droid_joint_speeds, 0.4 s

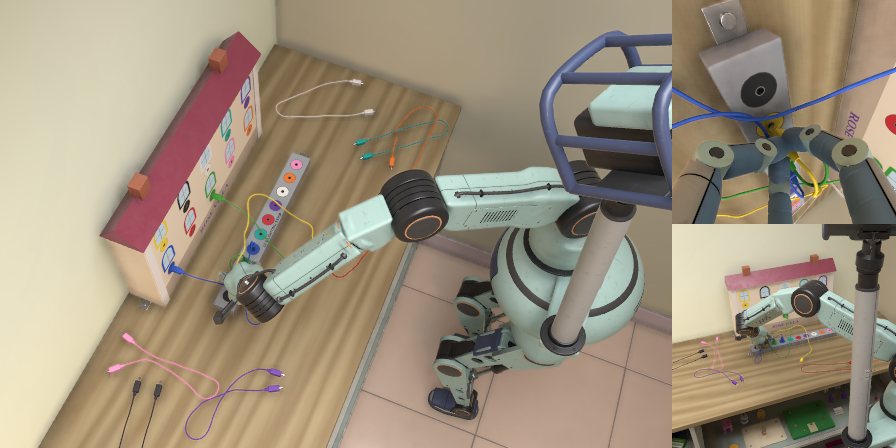R joints -39 61 64 -53 57 116, 596 302 860, 45 -41 -79, 56 -56 61, 1, tips 0 -4 142, 10 1 145, -12 2 145. Torso joints 288. Base. Camera 181 937 2420, 15 -47 -87, -93 -37 4

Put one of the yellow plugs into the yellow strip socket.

[0.01, 0.04, -0.03, -0.01, -0.01, 0.00, 0.82, 0.000, 0.000, 0.000, 0.000, 0.000, 0.000, 0.000, 0.000, 0.000, 0.000, 0.000, 0.000, 0.000]
